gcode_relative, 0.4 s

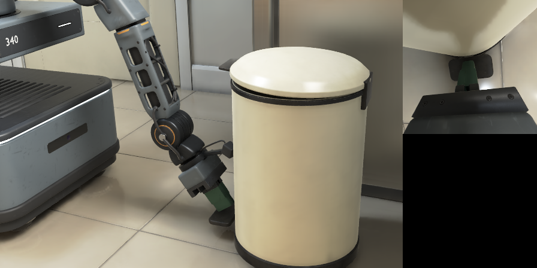R 617 35 64, 58 3 -81, 5 -100 0, 0. Camera 1058 -903 641, -43 82 -38, 90 44 -4

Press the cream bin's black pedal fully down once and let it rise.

G91 G1 X-0.8 Y-0.1 Z-23.1 A0.0 B0.0 C0.0 S1.2
